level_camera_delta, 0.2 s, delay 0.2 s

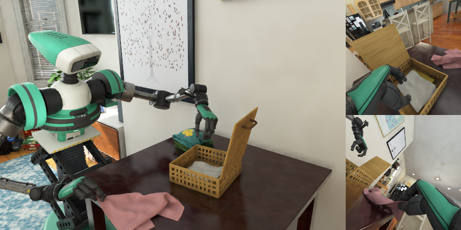R -260 550 782, 86 47 -20, 46 -88 -10, 0, tips 15 39 126, 23 50 125, 6 48 126, -11 43 56, -22 42 51. L 109 456 1071, -22 94 -24, -54 9 84, 36, tips 15 -21 124, 24 -72 125, 7 -72 125, -10 -40 66, -22 -39 60. Camera 1352, -1 32 95, 100 3 0

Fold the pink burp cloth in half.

R507456508507508519501t501522492i497490496m499490495r500500500l501499501 L482493495490494508499t500500500i501500501r500499500l500500500
